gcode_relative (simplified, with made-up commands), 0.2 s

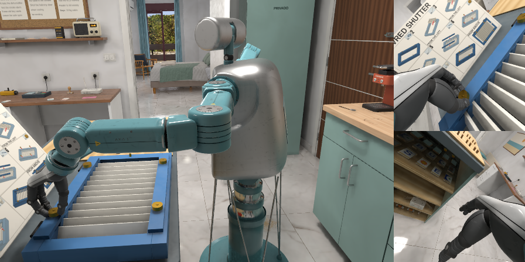R 261 -395 795, -8 0 -100, 100 0 -8, 96, tips 15 -12 123, 21 106 124, 4 106 125. L 398 646 948, 0 0 -100, -99 -11 0, 17, tips 16 -30 124, 21 -63 125, 4 -60 125. Base. Camera -103 1096 1340, 27 -90 -33, -96 -28 -2

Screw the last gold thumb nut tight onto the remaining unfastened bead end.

T2 G91 G1 X0.0 Y0.0 Z0.0 A0.0 B0.0 C-20.0 S2.2
T2 M100 (middle) -0.5 -0.9 0.7
